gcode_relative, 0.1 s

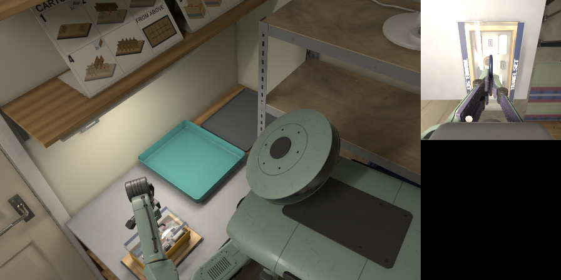R 557 168 159, 0 -1 -100, -99 10 0, 6. Base. Camera -88 536 1300, 46 -53 -71, -80 -59 -9

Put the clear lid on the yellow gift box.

G91 G1 X-0.7 Y-0.1 Z-2.7 A0.3 B0.1 C0.2 S0.1
